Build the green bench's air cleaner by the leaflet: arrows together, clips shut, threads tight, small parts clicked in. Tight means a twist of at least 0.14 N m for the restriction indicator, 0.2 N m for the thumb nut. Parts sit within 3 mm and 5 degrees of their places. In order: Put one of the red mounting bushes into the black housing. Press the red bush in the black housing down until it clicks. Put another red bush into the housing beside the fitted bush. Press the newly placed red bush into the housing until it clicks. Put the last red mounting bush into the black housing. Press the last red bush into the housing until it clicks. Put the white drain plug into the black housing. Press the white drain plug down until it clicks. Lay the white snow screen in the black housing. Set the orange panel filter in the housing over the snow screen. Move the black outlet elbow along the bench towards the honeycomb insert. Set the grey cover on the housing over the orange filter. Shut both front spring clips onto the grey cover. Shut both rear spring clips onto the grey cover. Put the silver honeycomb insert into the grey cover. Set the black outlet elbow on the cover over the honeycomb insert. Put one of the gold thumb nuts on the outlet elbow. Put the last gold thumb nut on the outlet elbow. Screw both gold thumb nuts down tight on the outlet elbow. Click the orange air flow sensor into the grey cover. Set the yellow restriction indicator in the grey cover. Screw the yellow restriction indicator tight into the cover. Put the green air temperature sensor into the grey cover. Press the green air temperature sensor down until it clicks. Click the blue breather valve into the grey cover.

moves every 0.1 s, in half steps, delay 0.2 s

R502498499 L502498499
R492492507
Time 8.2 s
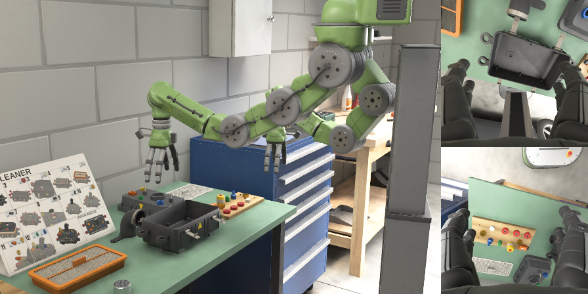C513 R548620703500600500469500405126t518426647i518574647m482574647r482426647e602583654 L450610643500600500532501595126t518574647i518426647m482426647r482574647e512566601

R476484523
R456464536e456462540 L503498496e498500501
R440440545e443438550 Le498502501
R437422556e435426559 Le497500502
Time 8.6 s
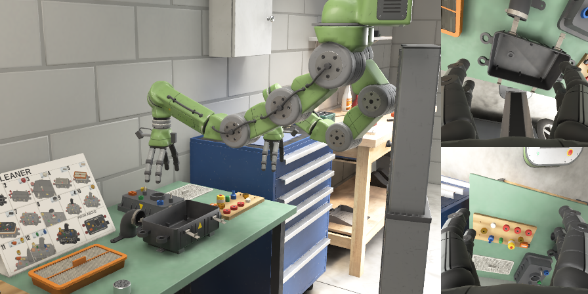C513 R545618707500600500469500405126t518426647i518574647m482574647r482426647e599582656 L450610643500600500532501595126t518574647i518426647m482426647r482574647e512566601

R440412568
R457412583
R480416596
R507428604
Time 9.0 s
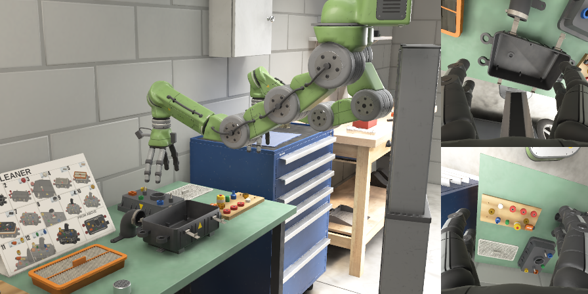C513 R532602720500600499469500405126t518426647i518574647m482574647r482426647e586567668 L449610643500600500532501595126t518574647i518426647m482426647r482574647e512566601

R532440610
R551450611
R562458612
R562464603
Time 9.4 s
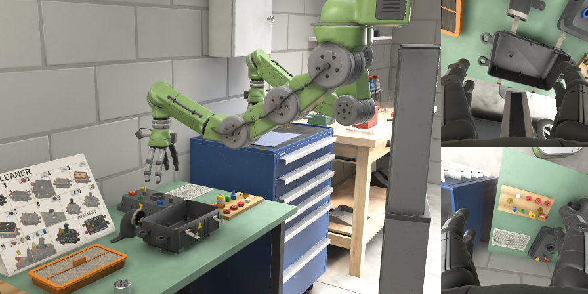C513 R534587742500600499469499405126t518426647i518574647m482574647r482426647e578553683 L450610643500600500532501595126t518574647i518426647m482426647r482574647e512566601

R555466595
R540470576
R522476552
R510484526
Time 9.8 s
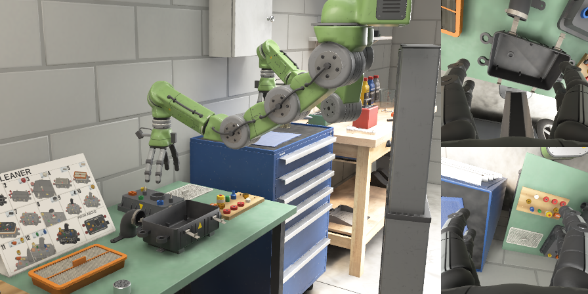C513 R545580764500600499469499405126t518426647i518574647m482574647r482426647e578544697 L450610643500600499532501595126t518574647i518426647m482426647r482574647e512566601

R505492509
hold
L503498496
hold
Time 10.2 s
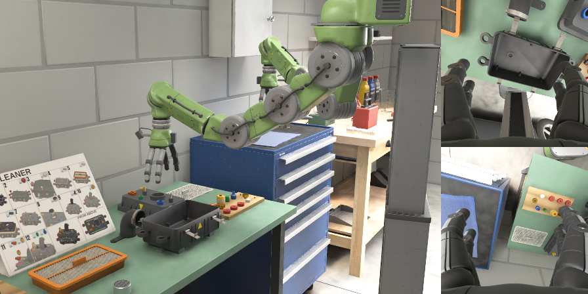C513 R547577769500600499469500405126t518426647i518574647m482574647r482426647e578540703 L450610643500600499532501595126t518574647i518426647m482426647r482574647e512566601

hold
hold
R502498495
R503496494
hold
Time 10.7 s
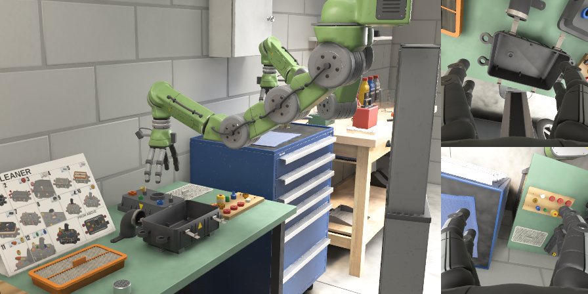C513 R547577769500600500469500405126t518426647i518574647m482574647r482426647e578541703 L450610643500600499532501595126t518574647i518426647m482426647r482574647e512566601

hold
hold
B501499499
B506493492
B514482480
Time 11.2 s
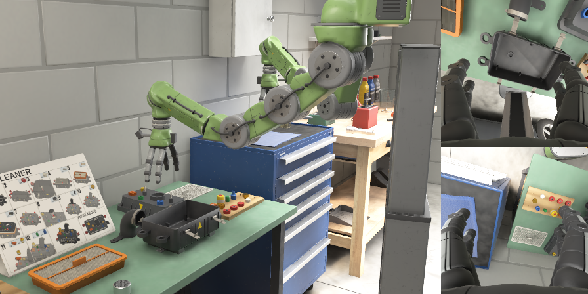C513 R547577769500600500469500405126t518426647i518574647m482574647r482426647e578541703 L450610643500600499532501595126t518574647i518426647m482426647r482574647e512566601

B523470466
B530460455
B535453448
B537451447
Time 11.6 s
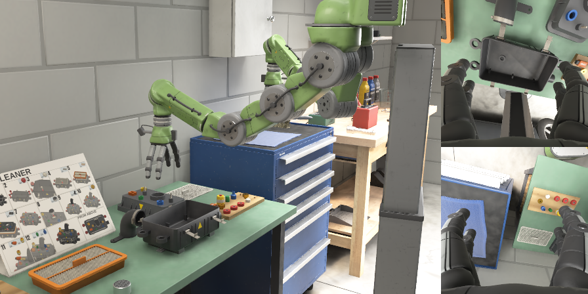C513 R553575777500600501464501407126t518426647i518574647m482574647r482426647e580541712 L449610657500600501537500593126t518574647i518426647m482426647r482574647e509566613

B535453449
B530459455
R506488482 B523469464
B515481477
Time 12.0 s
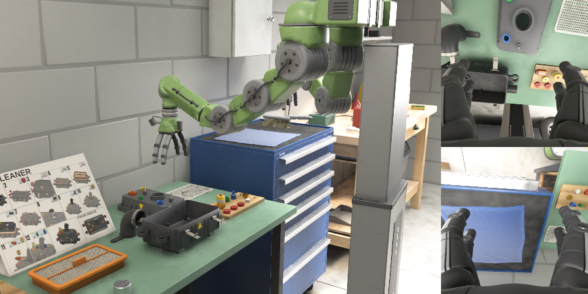C513 R572578810500600499450499413126t518426647i518574647m482574647r482426647e590541738 L451611707500600499550501586126t518574647i518426647m482426647r482574647e505566651

B506492490
hold
hold
hold
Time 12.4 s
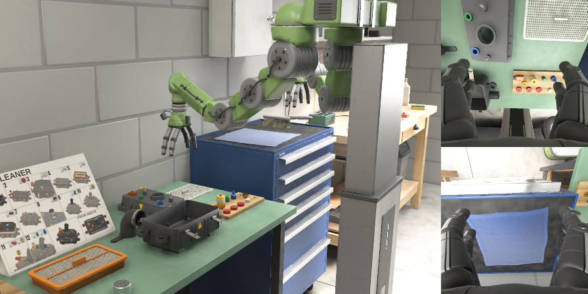C513 R585578822500600500444499417126t518426647i518574647m482574647r482426647e597541748 L457610728499600499557501582126t518574647i518426647m482426647r482574647e505567669

hold
hold
hold
hold
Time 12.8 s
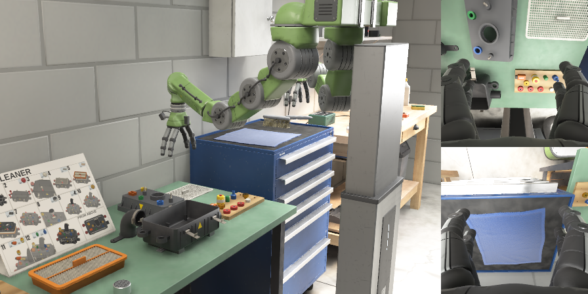C513 R584577820500600500444500417126t518426647i518574647m482574647r482426647e596541749 L456610726500600500556500583126t518574647i518426647m482426647r482574647e505566669

hold
hold
L503500492500498500500t500499500i500501500m500501500r500499500
L517512489500490500500t500494500i500506500m500506500r500494500
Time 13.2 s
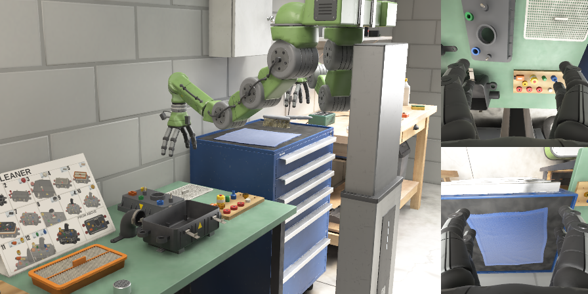C513 R585577822500600500444500417126t518426647i518574647m482574647r482426647e596541749 L456610727500600499556501583126t518574647i518426647m482426647r482574647e505566669

L533526482500478500500t500488500i500512500m500512500r500488500
L547538473500462500500t500489500i500512500m500512500r500488500
L555546465500446500500t500491500i500511500m500511500r500489500
L557550460500436500500t500494500i500511500m500511500r500489500
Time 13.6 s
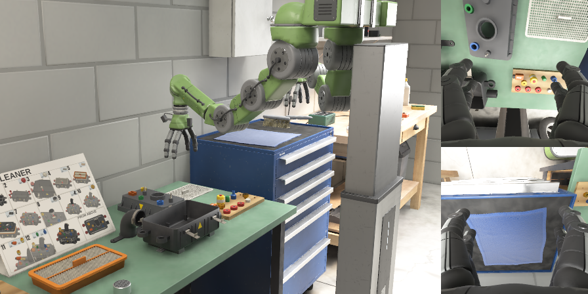C513 R584577821500600500444500417126t518426647i518574647m482574647r482426647e596541749 L459613725500600500550501587118t518567647i518433647m482433647r482567647e507570667

L555550462500432500500t500495500i500511500m500511500r500489500
L552546465500432497500t500495500i500511500m500511500r500489500
L549546467500430497500t500493500i500511500m500511500r500489500
L550544470499430499500t500492500i500511500m500511500r500489500
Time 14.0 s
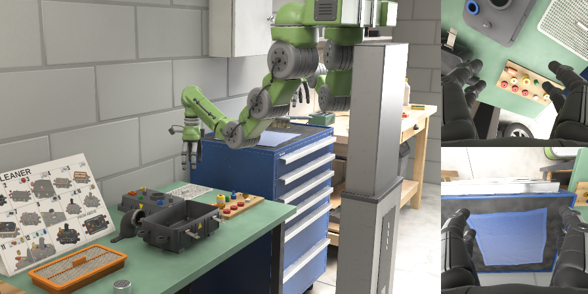C513 R585577821500600500444500417126t518426647i518574647m482574647r482426647e596541749 L471623718499600500509500600094t518557647i518447647m482447647r482553647e516582659

L550544470499430499500t500491500i500512500m500512500r500488500
L550544467500430500500t500491500i500512500m500512500r500488500
L551544466500430500500t500491500i500512500m500512500r500488500
L552546465500430500500t500492500i500505500m500505500r500495500
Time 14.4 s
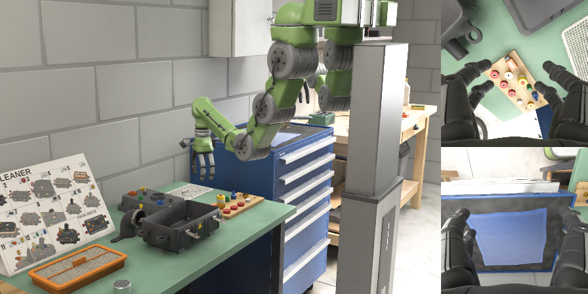C513 R584577821500600500444500417126t518426647i518574647m482574647r482426647e596541749 L481633712500600500460500592071t518548647i518460647m482460647r482540647e524590651

L555550465500430500500t500489500i500506500m500506500r500494500
L555550465500436500500t500488500
L554548466500446497500t500495499i500509498m500509498r500491498
L542538472500460497500t500481494i500530489m500530489r500470489
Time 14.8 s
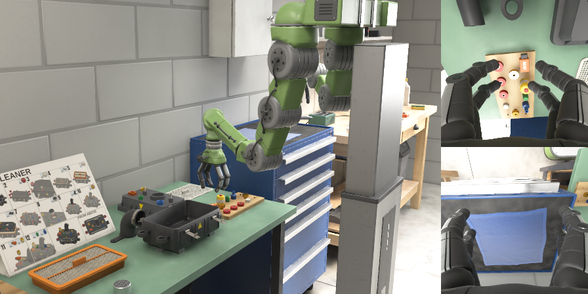C513 R585577821500600500444500417126t518426647i518574647m482574647r482426647e596541749 L492643706499600500421499561050t518536647i518470647m482470647r482530647e533597642

L530526479500474500500t500498499i500502499m500502499r500498499
L516514487t500500501i500492502m500492502r500508502
L506504494500496500500
L501500499
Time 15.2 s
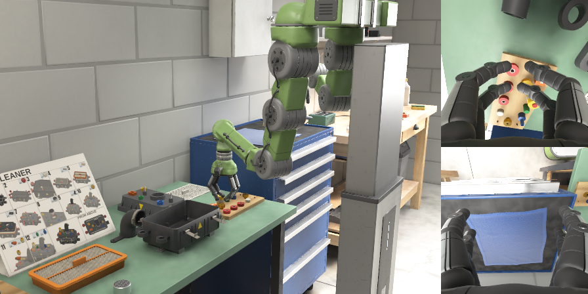C513 R585577821500600500444500417126t518426647i518574647m482574647r482426647e596541749 L501651700500600500406500534015t518521644i518489642m482489642r482511642e539600634

hold
L500502497
L500520500
L501540501
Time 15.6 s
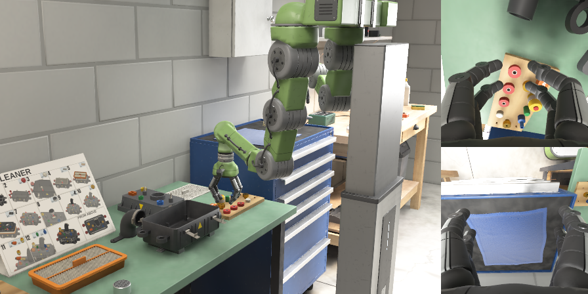C513 R584577821500600500444500417126t518426647i518574647m482574647r482426647e596541749 L502652700500600500405500533036t518526646i518474646m482474646r482526646e540600633

L501550501
L500548500
L500534497
L500518497
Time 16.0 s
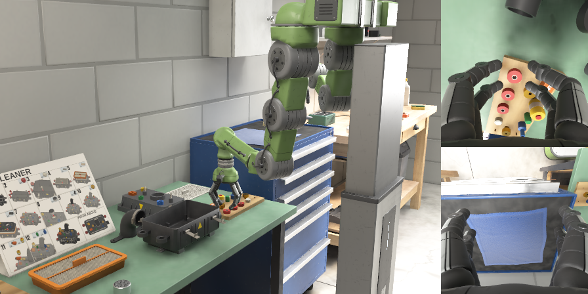C513 R584577821500600500444500417126t518426647i518574647m482574647r482426647e596541749 L502659700500600500406500533036t518526646i518474646m482474646r482526646e540600633

L500506497
hold
hold
hold
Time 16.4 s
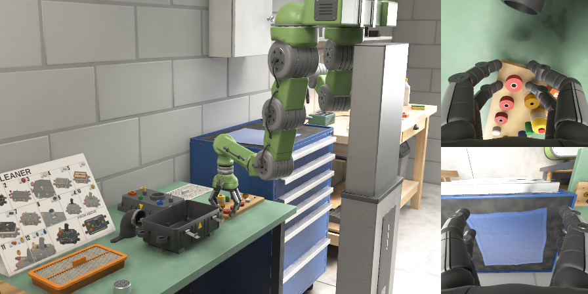C513 R584577821500600500444500417126t518426647i518574647m482574647r482426647e596541749 L501664701500600500406500533036t518526646i518474646m482474646r482526646e540600633

hold
L500498497
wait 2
Lt500495500i500505500m500505500r500495500
L500500497t500489500i500510500m500510500r500490500
Lt500491500i500508500m500508500r500492500
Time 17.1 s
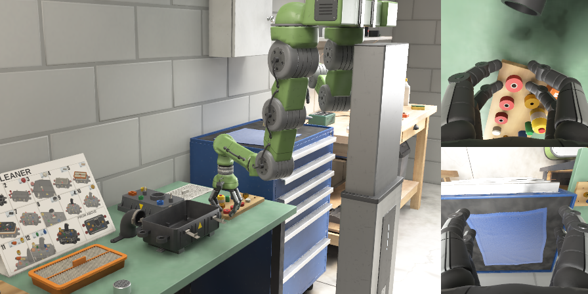C513 R584577821500600500444500417126t518426647i518574647m482574647r482426647e596541749 L502664700500600500406500533036t518526646i518474646m482474646r482526646e540600633

Lt500494499i500509498m500509498r500491498
Lt500490495i500517493m500519493r500481493
L501498499t500483491i500526487m500529486r500471486
L501482499t500484492i500523488m500531485r500469485
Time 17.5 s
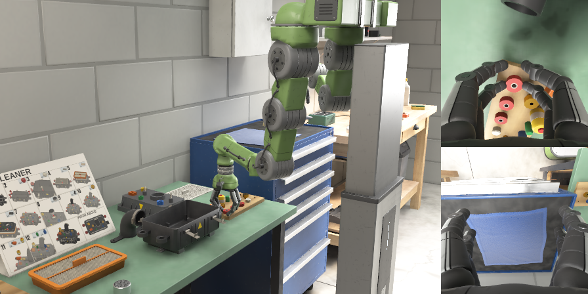C513 R584577821500600500444500417126t518426647i518574647m482574647r482426647e596541749 L501664700500600500406500533015t518516646i518484645m482480646r482520646e540600633

L497464497t500491496i500513493m500530485r500470485
L479454501t500497499i500504499m500522491r500478491
L456450504t500505502i500495503m500512496r500488496
L435434494t500511503i500486505m500502499r500498499
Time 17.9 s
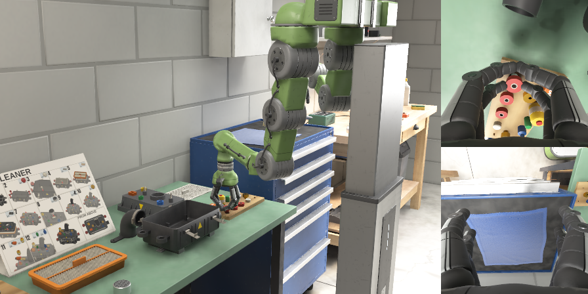C513 R584577821500600500444500417126t518426647i518574647m482574647r482426647e596541749 L501659700500600500406500533000t518508642i518497640m482482646r482518646e540600633

L424416477m500503499
L424406460t500498499i500501499m500515495r500486495
L431408453t500486494i500519491m500526488r500474488
L452428458500500500500t500482492i500524487m500531485r500469485
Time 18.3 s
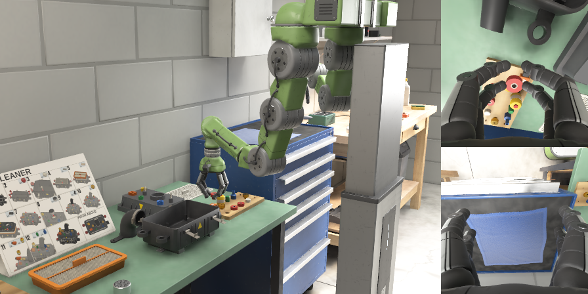C513 R584577821500600500444500417126t518426647i518574647m482574647r482426647e596541749 L487645698500600500405500533016t518517645i518485645m482480646r482520646e534598637

L469452469t500488495i500517491m500530485
L477468475t500494498i500508496m500526488r500474488
L479470476t500502501i500499501m500517494r500483494
L479468473t500509503i500489504m500507498r500493498
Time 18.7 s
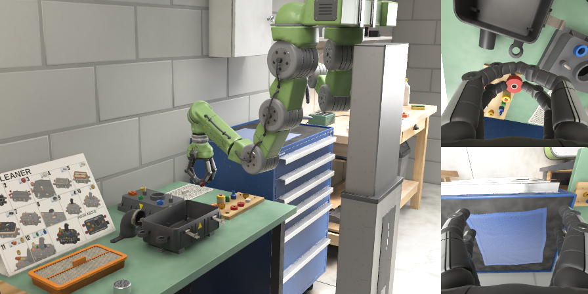C513 R584577821500600500444500417126t518426647i518574647m482574647r482426647e596541749 L478631691500600501405500533000t518508641i518497640m482482646r482518645e528596638

L477464469t500511503i500486505m500502499r500497499
L469450455t500504501i500494502m500509497r500491497
L459436439t500491496i500511495m500522491r500478491
L451428425t500482492i500524488m500531485r500469485
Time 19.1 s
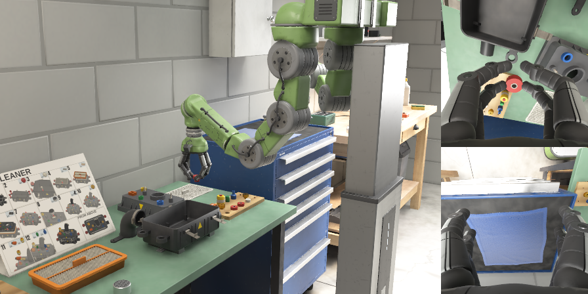C513 R584577821500600500444500417126t518426647i518574647m482574647r482426647e596541749 L473625685500600500405500533014t518517645i518486644m482480646r482520646e526591637

L448426414
L445432402t500492496i500512494
L446442393t500499499i500502499m500521491r500480491
L451460385t500506502i500493503m500511496r500489496
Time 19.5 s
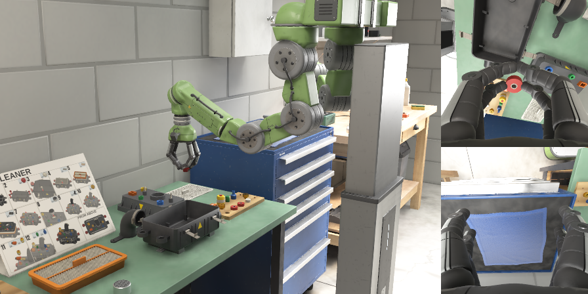C513 R584577821500600500444500417126t518426647i518574647m482574647r482426647e596541749 L463611669501600501405500533000t518508641i518497639m482481646r482518645e524578632

L455480378t500511504i500485505m500503499r500498499
L460506378i500486505m500503499
L469532381t500497499i500503499m500516494r500484494
L477560387t500485494i500520491m500527488r500473488
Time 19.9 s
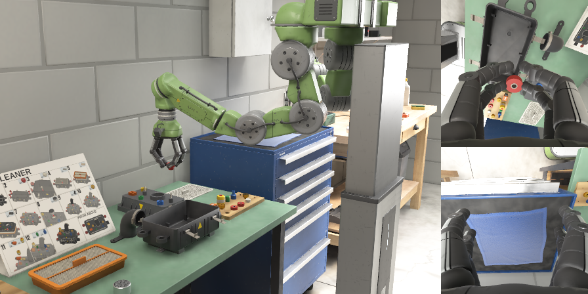C513 R584577821500600500444500417126t518426647i518574647m482574647r482426647e596541749 L453604645501600501405500533012t518516644i518488643m482480646r482520646e522569625

L486578398t500482492i500525487m500531485r500469485
L492594412t500489495i500516492r500470486
L497604424t500495498i500507497m500525489r500475489
L503604435t500502501i500497501m500516494r500484494
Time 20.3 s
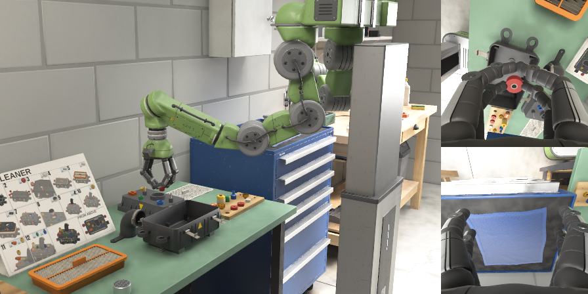C513 R584577821500600500444500417126t518426647i518574647m482574647r482426647e596541750 L449618623501600501406501533000t518508641i518497639m482482646r482518645e522576618

L504598448t500509504i500488505m500506499r500494499
L507580462t500511504i500485506m500502500r500498500
L504556476t500504501i500495502m500509497r500491497
L503532489t500491496i500513494m500522491r500478491
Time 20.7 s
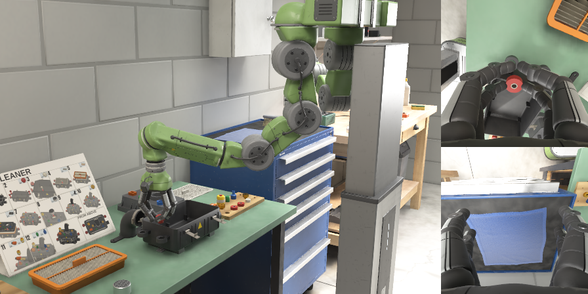C513 R584577821500600500444500417126t518426647i518574647m482574647r482426647e596541749 L449639610501600501406501533007t518513644i518490643m482481646r482519646e524586615

Lt500482491i500525486m500531484r500469484e508470500
Lt500485493i500520489r500470485
L501498499t500492496i500511494m500530485
Lt500499500i500502500m500521491r500479492e506466500
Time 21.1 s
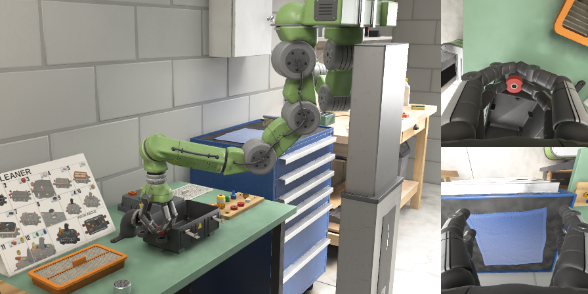C513 R584577821500600500444500417126t518426647i518574647m482574647r482426647e596541749 L449645608501600500405501533000t518508641i518497639m482482646r482518645e526589614

Lt500506502i500492504m500511496r500489496
Lt500511504i500485506m500502499r500498499
Lt500509503i500487505m500504499r500496499
Lt500496499i500504498m500517494r500483494
Lt500484493i500521489m500528487r500472487
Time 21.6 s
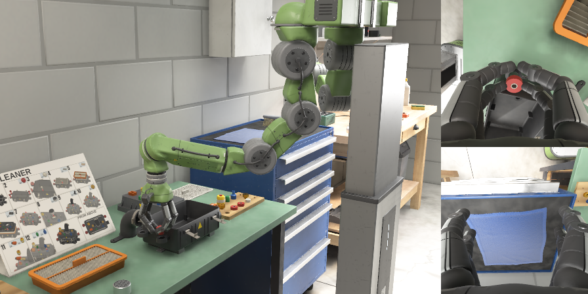C513 R584577821500600500444500417126t518426647i518574647m482574647r482426647e596541749 L449644608500600500406500533007t518514643i518491643m482481646r482519646e526589614

Lt500483492i500524487m500531485r500470485
Lt500490495i500515492m500530485
Lt500496498i500506498m500525489r500476489
Lt500503502i500496503m500515495r500485495
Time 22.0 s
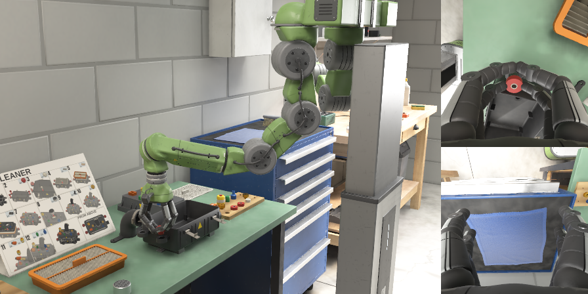C513 R584577821500600500444500417126t518426647i518574647m482574647r482426647e596541749 L449644608500600500406500533000t518508641i518497639m482482646r482518645e526589614

Lt500510504i500487506m500505499r500495499
Lt500511504i500486506m500503500r500498500
Lt500502501i500496501m500511496r500490497
Lt500489495i500514493m500523490r500477490
Lt500481491i500525486m500531484r500469484
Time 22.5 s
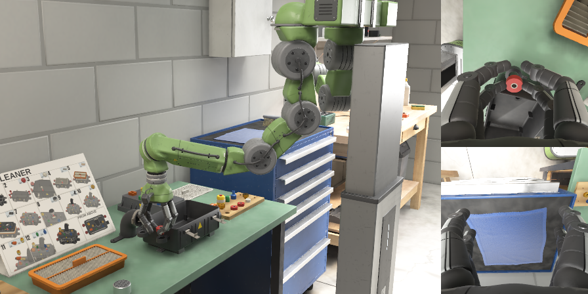C513 R584577821500600500444500417126t518426647i518574647m482574647r482426647e596541749 L449644608500600500406500533016t518518645i518485645m482480647r482520646e526589614

Lt500486493i500520489m500530485r500470485
Lt500494497i500510495m500528487r500472487
Lt500501501i500500501m500519493r500481493
Lt500507503i500491504m500509497r500491497
Lt500511504i500485506m500502500r500498500
Lt500507503i500490504m500505499r500495499
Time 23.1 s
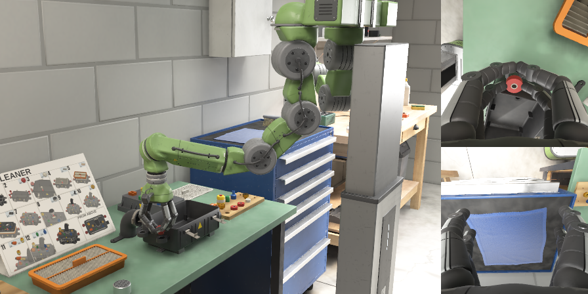C513 R584577821500600500444500417126t518426647i518574647m482574647r482426647e596541749 L449644608500600500406500533000t518509642i518496640m482481646r482519646e526589614

Lt500495498i500507497m500518493r500482493
Lt500483492i500523488m500530486r500471486
Lt500483492i500523488m500531485r500469485
Lt500490495i500513493m500530485r500470485
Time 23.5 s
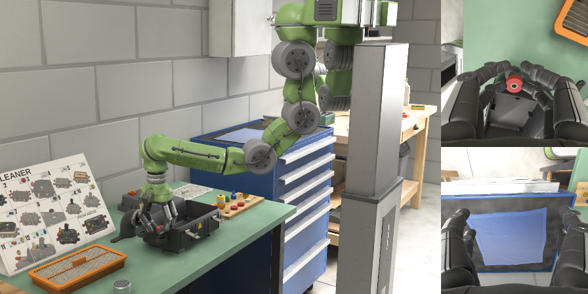C513 R584577821500600500444500417126t518426647i518574647m482574647r482426647e596541749 L449644608500600500406500533006t518513644i518491643m482481646r482519646e526589614

Lt500497499i500505498m500523490r500476490
Lt500504501i500496502m500514495r500486495
Lt500510504i500486505m500504499r500496499
Lt500510503i500486505m500502499r500497499
L501504499t500503501i500495502m500509497r500491497
L504510499t500490496i500514494m500522491r500478491
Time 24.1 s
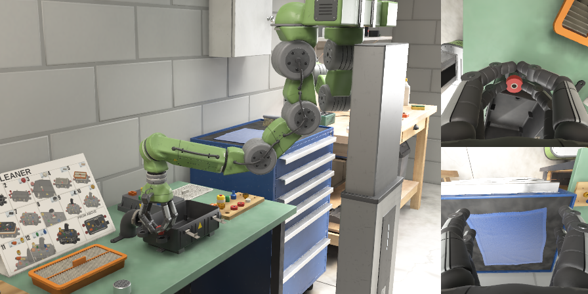C513 R584577821500600500444500417126t518426647i518574647m482574647r482426647e596541749 L449644608500600500406500533003t518512643i518493642m482481646r482519646e526589614

L506514500t500481492i500525487m500531485r500469485
L503514500t500485493i500521489
L501514499t500492496i500511494
L501516499t500499499i500502499m500521491r500480491
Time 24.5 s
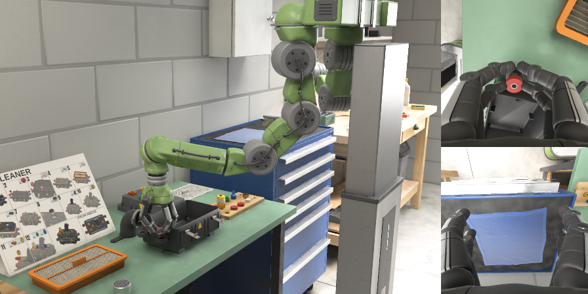C513 R584577821500600500444500417126t518426647i518574647m482574647r482426647e596541749 L450646608501600500406501533000t518508641i518496640m482481646r482518646e526589614

L501516499t500506502i500493503m500511496r500489496
L501512499t500511504i500485506m500503499r500498499
L501506499
Lt500497499i500503499m500516494r500485494
